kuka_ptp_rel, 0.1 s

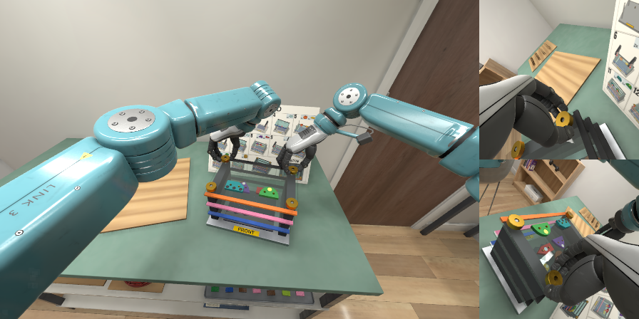R joints 99 33 -85 72 121 -77 -64, 551 -130 169, 0 0 -100, -16 99 0, 23, tips 16 28 124, 24 66 125, 6 67 125. L joints 105 -8 -97 42 73 -116 132, 592 83 169, 0 0 -100, -1 -100 0, 23, tips 15 -27 124, 24 -65 125, 6 -65 125. Torso joints 263. Base. Head 4 39. Camera 171 6 508, 77 6 -63, 7 -100 0

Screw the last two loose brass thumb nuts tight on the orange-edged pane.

R: PTP_REL {A1 -0.01, A2 0.10, A3 -0.02, A4 0.18, A5 -0.07, A6 0.19, A7 0.26}
R: GRIP(8.3)
L: PTP_REL {A1 0.05, A2 0.11, A3 0.01, A4 0.28, A5 -0.03, A6 0.05, A7 -0.10}
L: GRIP(7.9)
